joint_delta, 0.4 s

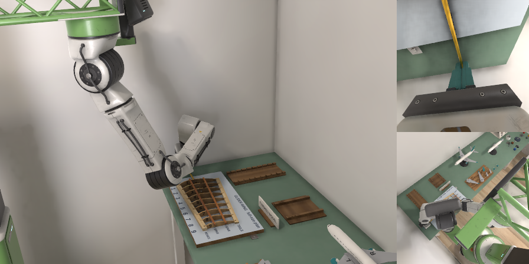R joints 29 23 -79 94 -146 82 142, 641 322 33, 0 33 -94, -100 0 0, 5. Torso joints 563. Base. Camera 282 -1172 841, 25 89 -39, 96 -29 -5

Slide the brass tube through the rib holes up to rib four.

R600487443533500515467495 B500500500
